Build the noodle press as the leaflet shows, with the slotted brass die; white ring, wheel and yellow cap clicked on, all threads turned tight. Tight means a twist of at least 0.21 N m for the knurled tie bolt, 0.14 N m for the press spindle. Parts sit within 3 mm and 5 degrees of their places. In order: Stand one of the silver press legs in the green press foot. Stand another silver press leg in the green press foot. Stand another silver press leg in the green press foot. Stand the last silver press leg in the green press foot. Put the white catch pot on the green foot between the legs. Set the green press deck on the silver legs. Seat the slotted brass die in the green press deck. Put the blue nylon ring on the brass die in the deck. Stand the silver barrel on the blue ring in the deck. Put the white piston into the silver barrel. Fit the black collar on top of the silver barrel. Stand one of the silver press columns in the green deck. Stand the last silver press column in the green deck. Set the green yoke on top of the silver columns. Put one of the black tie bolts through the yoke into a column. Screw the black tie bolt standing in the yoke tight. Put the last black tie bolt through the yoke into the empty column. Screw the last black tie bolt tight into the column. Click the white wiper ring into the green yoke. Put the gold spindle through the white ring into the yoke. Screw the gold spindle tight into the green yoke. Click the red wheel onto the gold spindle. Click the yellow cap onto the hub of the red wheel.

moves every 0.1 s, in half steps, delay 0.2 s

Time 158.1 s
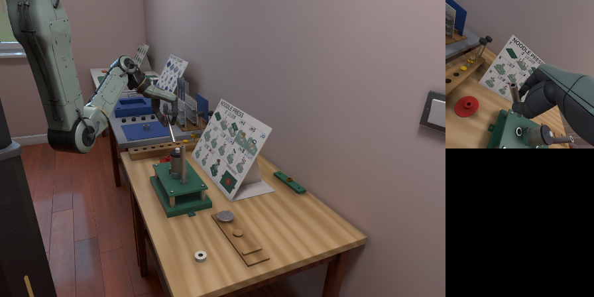C523 R454600543513599499595488529003t520541649i521571650m509554576r487551567e400578452

B500500442
B500500439
B500500437
R502498498 B500500436
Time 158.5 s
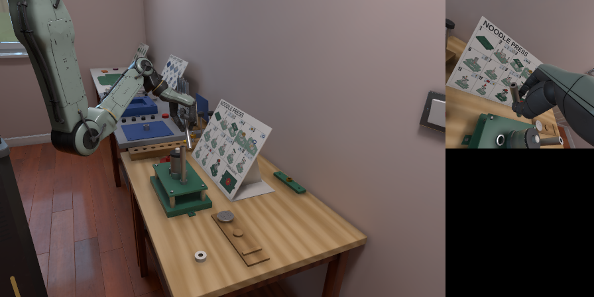C523 R473600529513599496598488512003t520541649i521571650m509554576r487551567e404578449

B500500435
R500500500 B500500433
B500500432
B500500431
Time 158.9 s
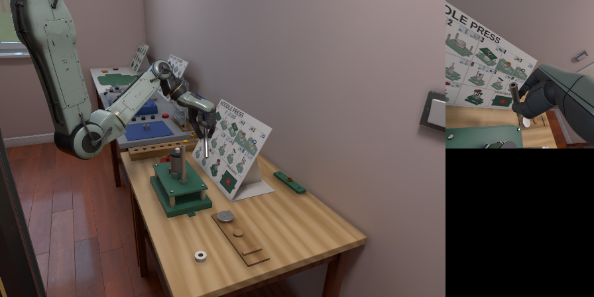C523 R491599509512599494599488492003t520541649i521571650m509554576r487551567e408578444

B500500430
B500500429
B500500429
B500500429
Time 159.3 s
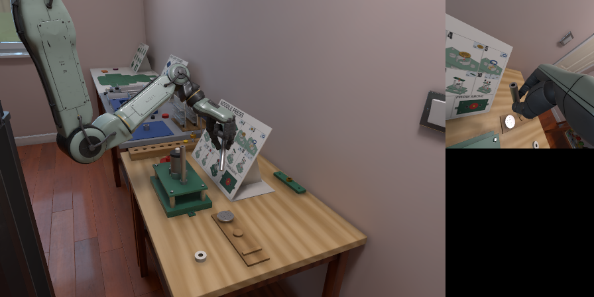C523 R506600484510599492595488472003t520541649i521571650m509554576r487551567e411578439

B500500429
B500500429
B500500429
B500500430
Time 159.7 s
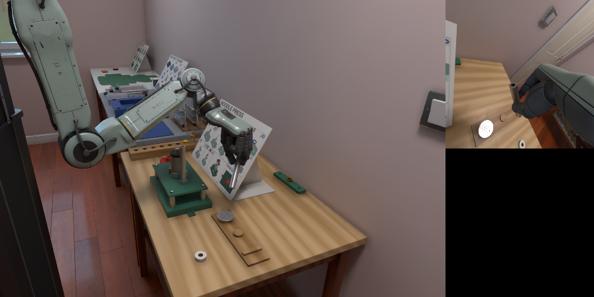C523 R515600456508599489587488451003t520541649i521571650m509554576r487551567e412578433

B500500430
B500500431
B500500432
B500500434
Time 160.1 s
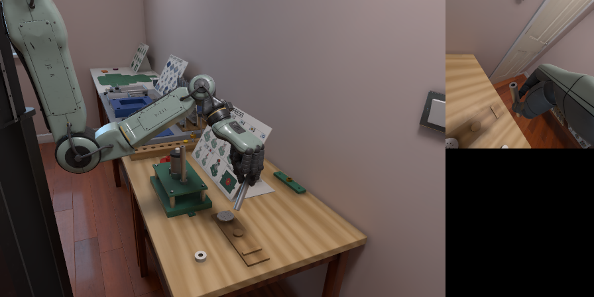C523 R518600427506599488574488434003t520541649i521571650m509554576r487551567e413578427

B500500435
B500500437
B500500439
B500500441
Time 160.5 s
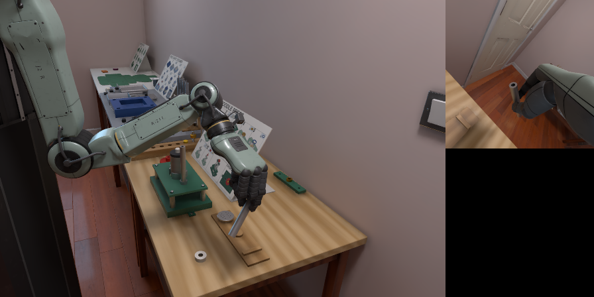C523 R515600400503599487559488420003t520541649i521571650m509554576r487551567e412578421

B500500443
B500500445
B500500447
B500500449
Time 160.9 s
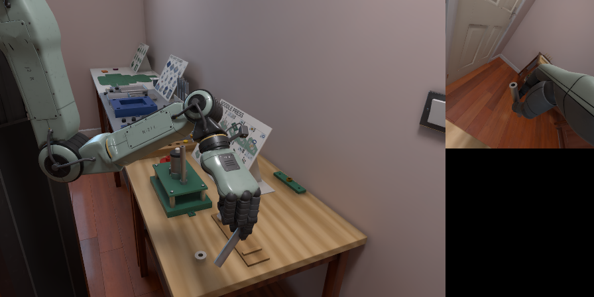C523 R508600377501599487544488411003t520541649i521571650m509554576r487551567e410578417

B500500452
B500500456
B500500459
B500500461
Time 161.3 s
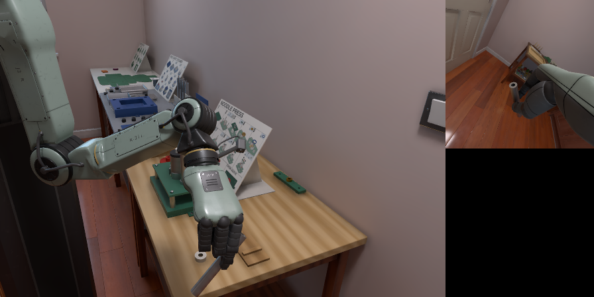C523 R499600359499599487529488405003t520541649i521571650m509554576r487551567e408578413

B500500464
R500500502 B500500468
B500500472
B500500475
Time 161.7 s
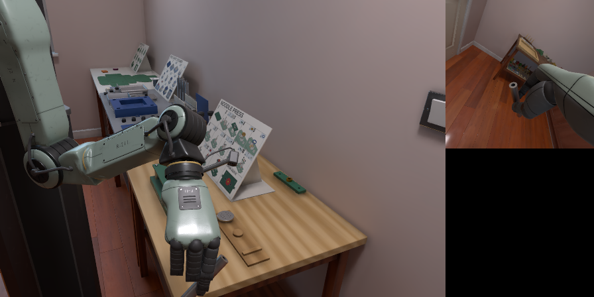C523 R490600346497599487518488402003t520541649i521571650m509554576r487551567e406578410

B500500478
Rt500509497 B500500482
R500498502 B500500485
B500500489
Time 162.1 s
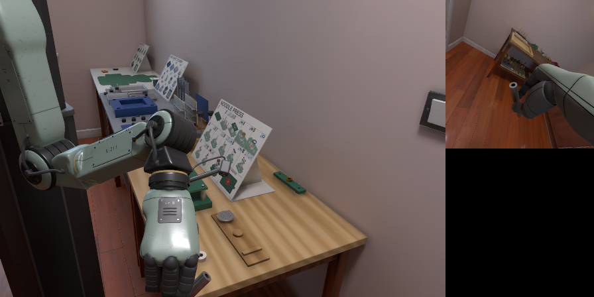C523 R484600339496599487511488401003t520541649i521571650m509554576r487551567e405578409

B500500493
B500500496
hold
hold
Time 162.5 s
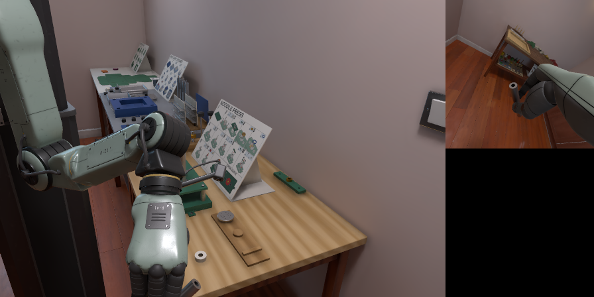C523 R481600336496599487508488401003t519540648i521571650m509554576r487551567e405578409

hold
B498500502
B493500508
B485500516
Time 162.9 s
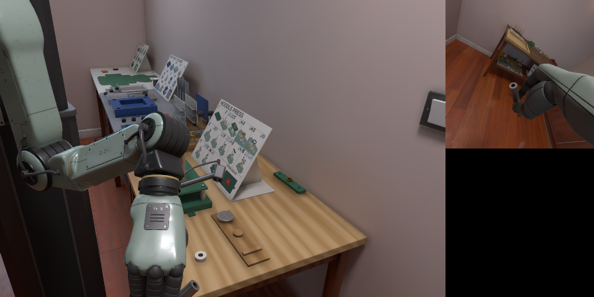C523 R481600336496599487508488401003t519540648i521571650m509554576r487551567e404578409

B478500524
B471499531
R499498504 B464499539
B458498544
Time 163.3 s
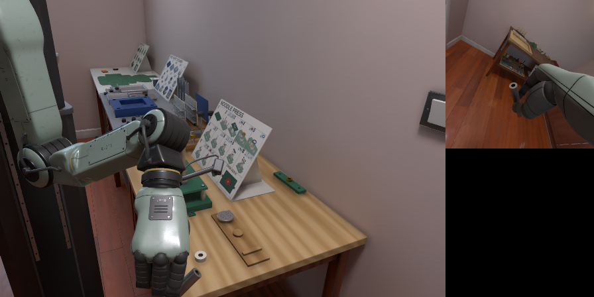C523 R481600347496599487513488402003t519540648i521571650m509554576r487551567e400578417

R498498502 B453498550
B449497553
B445497558
B442497561
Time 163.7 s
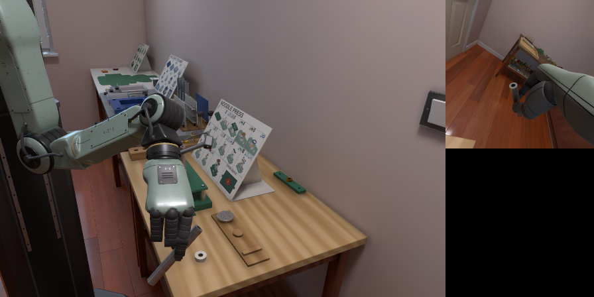C523 R479600376498599487527488405003t519540648i521571650m509554576r487551567e388578435

B439496563
R500498500 B438496565
B437496565
B438496565
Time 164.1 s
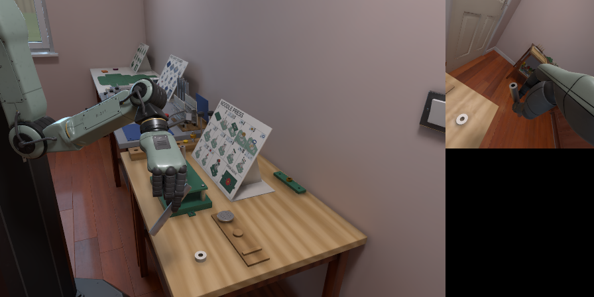C523 R470600415501599486545488412003t519540648i521571650m509554576r487551567e369578455

Rt502509498 B439496563
B441496561
B444497558
B448497553
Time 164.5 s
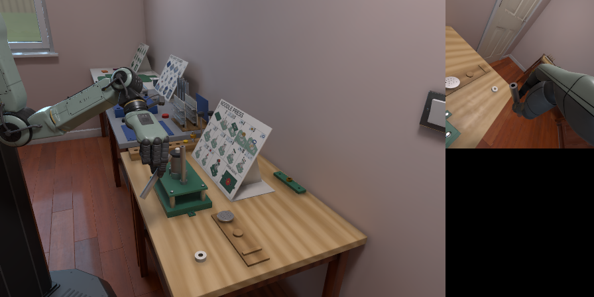C523 R452599453504599487562487422003t520540648i521571650m509554576r487551567e345578471

B453497549
B458498544
R502502498 B464498537
B470499531
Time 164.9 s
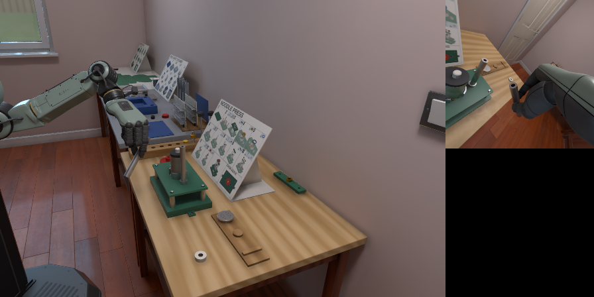C523 R432599480506599488574487434003t520540649i521571650m509554576r487551567e325578480

R502500498 B476499523
B483499517
R502500498 B491499510
hold
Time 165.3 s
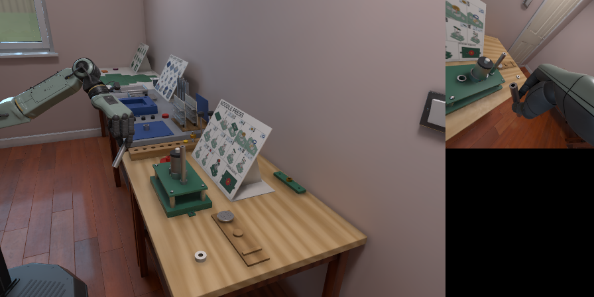C523 R418599493507599488579487441003t520540649i521571650m509554576r487551567e313578484

hold
R504502499
hold
hold
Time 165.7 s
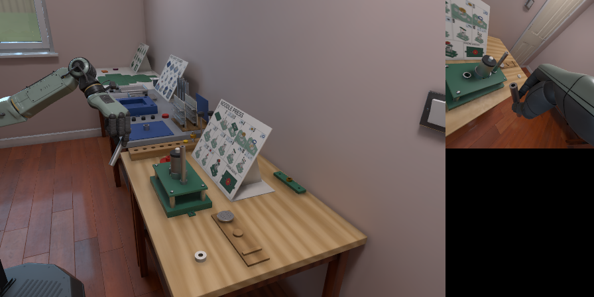C523 R418600493507599488580488441003t520540649i521571650m509554576r487551567e313578484

hold
hold
hold
R509498507504504497500 B500500500
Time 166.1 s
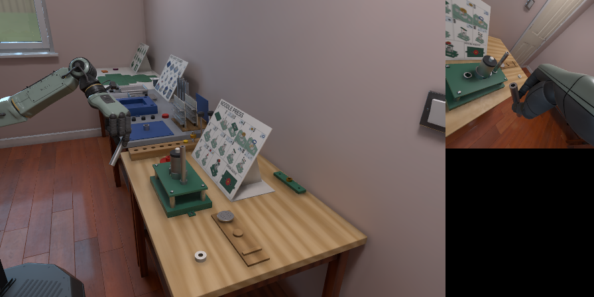C523 R417599494507599488580487441003t520540649i521571650m509554576r487551567e313578484

R516494514505510493500
R527490523509516489500
R538488529510518487500
R543488535512520484500
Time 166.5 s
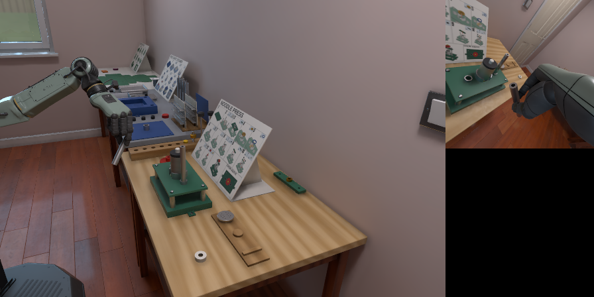C523 R420599496510599491576486437003t520540649i521571650m509554576r487551567e316578485

R543488537512522482500
R543488537511524480500
R543486537511524480500
R544486539509522479500
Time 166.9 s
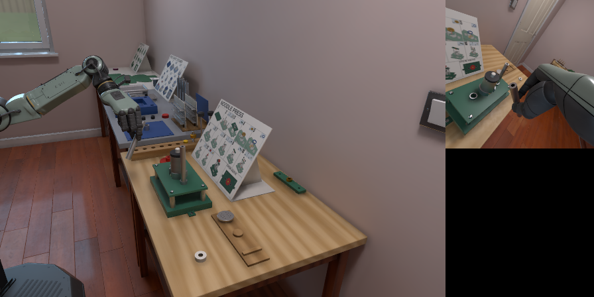C523 R430596504521598497563484424003t520540649i521571650m509554576r487551567e324576491

R543488537507522479500t501510497i501492498
R544488539507522479500
R544490539507522479500
R544498539505520479500
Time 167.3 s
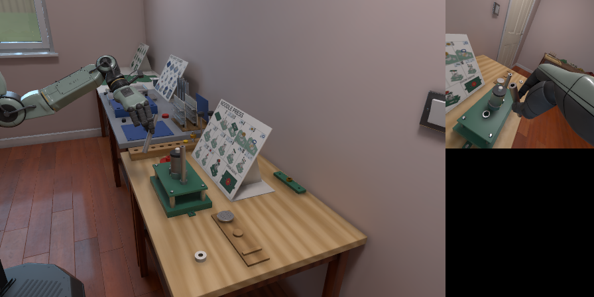C523 R441593512536593498545480413003t520541648i521572650m509554576r487551567e333573497

R541510535503520479500
R532528530503522479500
R524544525501522478500
R515554518501520478500
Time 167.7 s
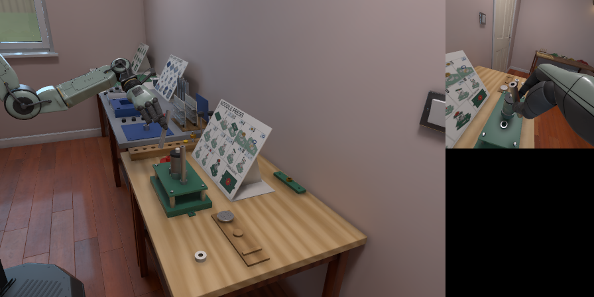C523 R451594520550586494527478406003t520541648i521572651m509554576r487551567e340569505

R507556509501518480500
R501552504500514486500
R498542502499510490500
R500526500
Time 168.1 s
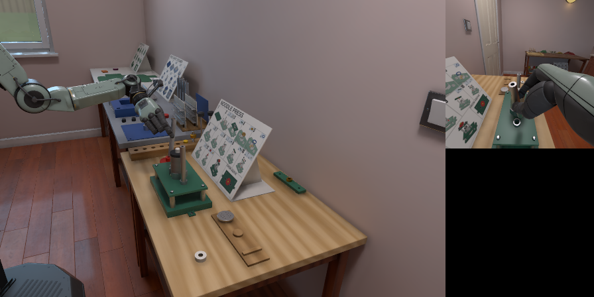C523 R454606523561577485509475404003t520541648i521572651m509554576r487551567e344566510

R500514500
hold
hold
hold
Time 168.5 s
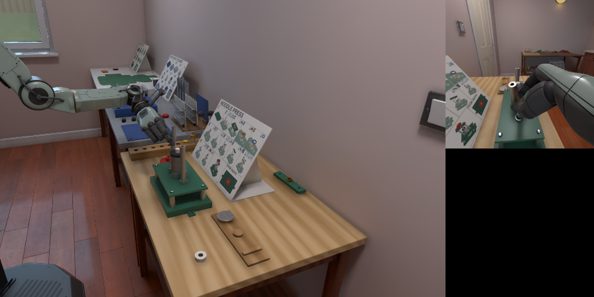C523 R454611523563575483505474404003t520541648i521572651m509554576r487551567e345565511

hold
R498506498499500492500
R496512499498498484500
R496510501
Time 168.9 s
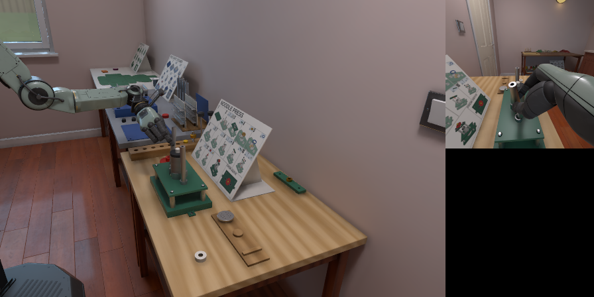C523 R454611523564575483505474404003t520541648i521572651m509554576r487551567e345565511

R498504502
R499500504502500500500
R498500502506500499500
R501500492516500500500
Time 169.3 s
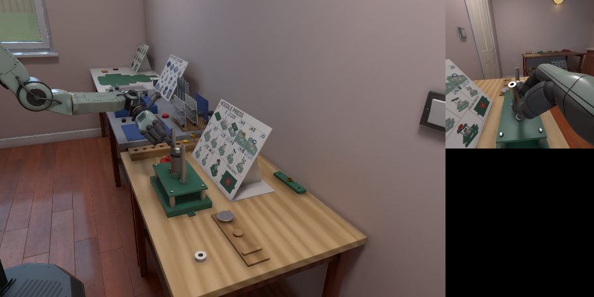C523 R454613523569571483504473404003t520541648i521572651m509554576r487551567e344566510

R501498480524500501500
R501498474529500502500
R501500476527500502500
R502500484518500500500
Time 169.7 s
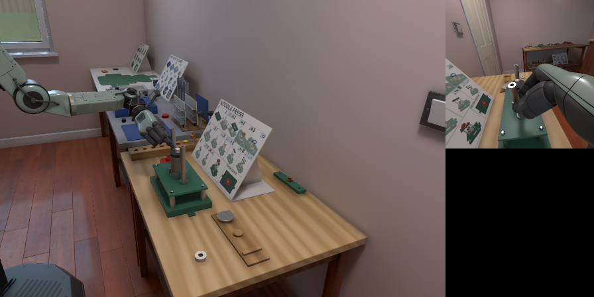C523 R454613521568573492504486401003t520541648i521572651m509554576r487551567e340569505

R499502490508500499500
hold
hold
R500498500500500500500
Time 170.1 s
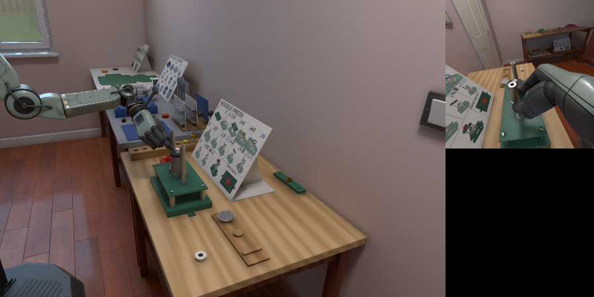C523 R454613518568573501504498400003t520541648i521572651m509554576r487551567e338570502

hold
R502500500
R502508500502500502500
R502514500
R500510500t502508498i502490497
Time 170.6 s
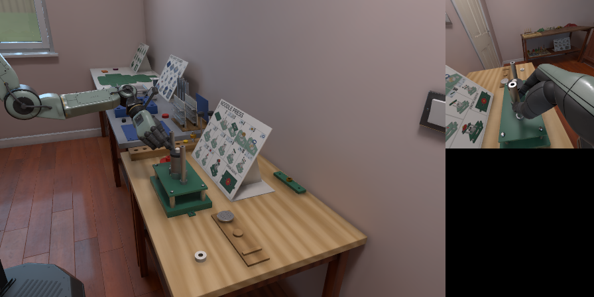C523 R454613518568573501504498400003t520541648i521572651m509554576r487551567e338570502

hold
hold
Rt500505499i500495499
R500500498500498500500t499500500i499500500
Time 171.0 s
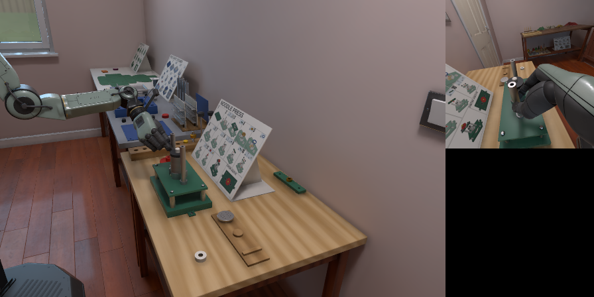C523 R454615518568574502504499400003t520541648i522572651m509554576r487551567e339570502

R500498498i500501500
R500496500500500500500t500499500i500501500
R500484500i500501500
R498468500500496502500t501499500i500501500
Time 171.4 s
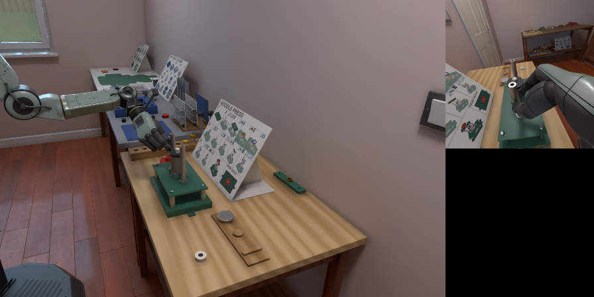C523 R454615518568574502504499400005t519540649i521574651m509554575r487551567e338570502

R488452498499486504500t500495499i499505499m500500501r500500501
R477438495499478504500t500492500i499508499m500500502r500498506
R465432493499474504500t500489500i499510499m500498508r500497508
R457430494497472504500t500489500i499510500m500499505r500497508
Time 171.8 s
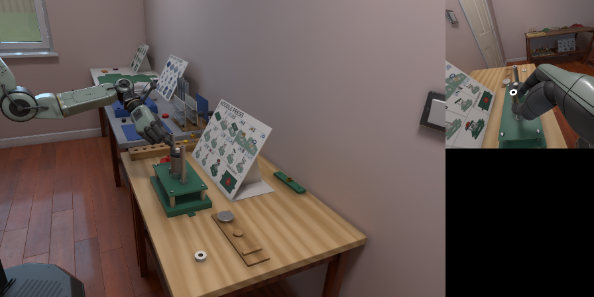C523 R452605518565575508514499401012t520535648i520578650m509554576r487551569e334573498

R453430494495470505500t500491500i499508500m499499509r500499506
R453430494495468505500m499500507r500500504
R455434494497470504500
R457438494497472504500m500500503
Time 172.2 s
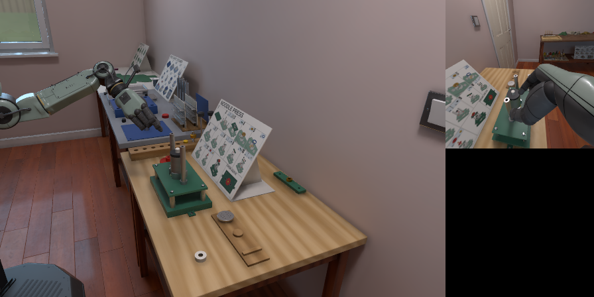C523 R441589517559578520536497407028t520523648i519589650m508552587r487548578e323576491

R467452496496478503500r500500501
R479468497498486502500
R490482499498492502500
hold
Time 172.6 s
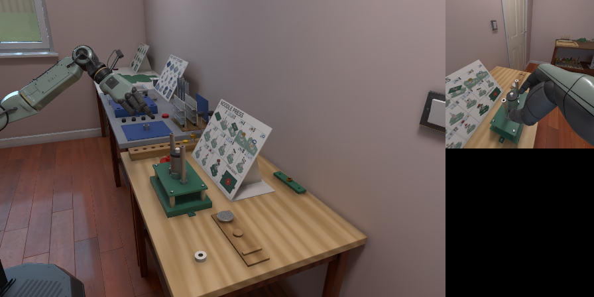C523 R433578517553580528551496414030t520522648i519590650m508552589r487548580e318577488

hold
hold
B503500500
B508500499
B515500498
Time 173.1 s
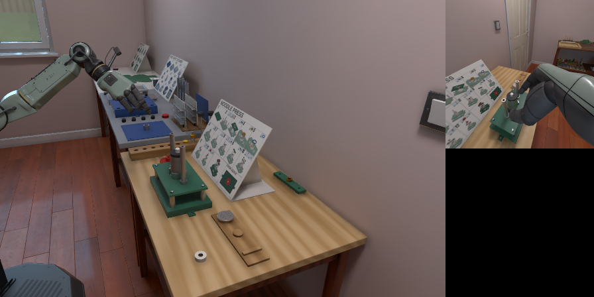C523 R433577517552581528553496415030t520522648i519590650m508552589r487548580e319577488

B522500498
B528500498
B534500498
B540500497
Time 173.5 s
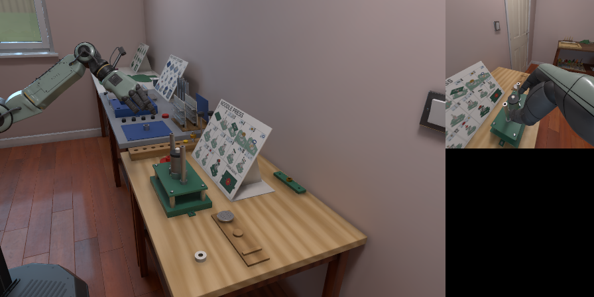C523 R441577515552581528552495415030t520522648i519590650m508552589r487548580e328577487

B545500496
B549500495
B553500495
B557500494
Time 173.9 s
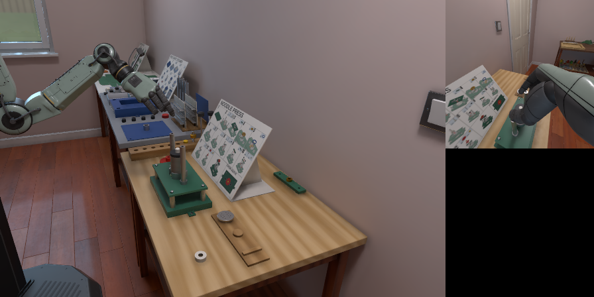C523 R459577512553581527551496414030t520522648i519590650m508552589r487548580e347577485

B560500493
B562500493
B563500493
B563499493
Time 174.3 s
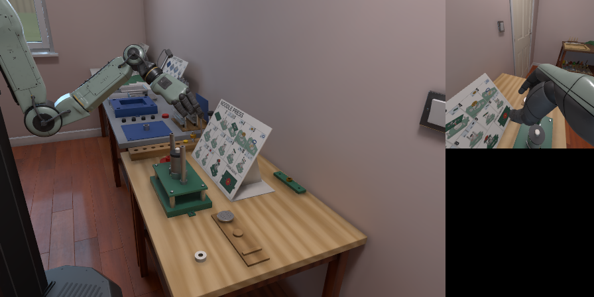C523 R485577507553581526549496413030t520522648i519590650m508552589r487548580e374577482

B563499493
B563500495
B561500495
B558500493
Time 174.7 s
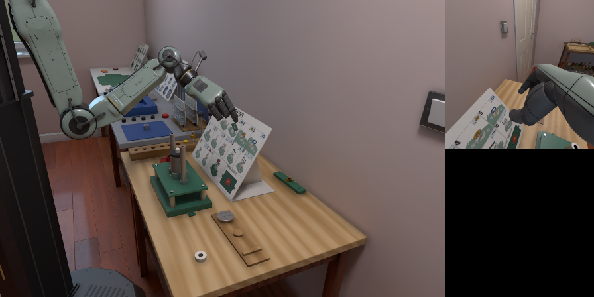C523 R514578501554581525548496412030t520522648i519590650m508552589r487548580e402577479

B554499493
B551500494
B547500497
B542500496
